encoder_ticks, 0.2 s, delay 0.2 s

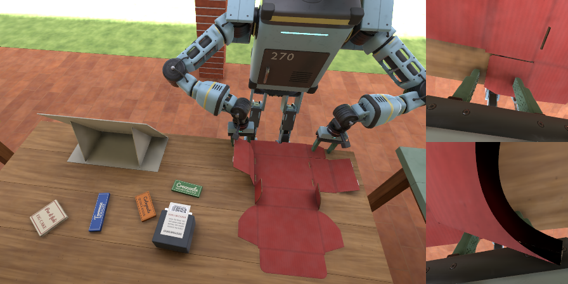R joints 71 50 -89 121 55 -74 72, 352 -186 16, 7 9 -99, 4 -100 -9, 60. L joints 69 50 -87 123 53 -76 77, 339 182 16, 7 -9 -99, 2 -100 9, 61. Torso joints 483. Base. Camera 1016 -226 867, -61 -8 -79, -13 99 0
2859,2613,1038,3423,2677,1202,2867,60,2832,2612,1054,3448,2655,1182,2929,61,483,0,0,2048

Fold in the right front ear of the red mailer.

2853,2584,1037,3416,2666,1194,2887,60,2827,2582,1054,3437,2644,1175,2945,60,482,0,0,2048
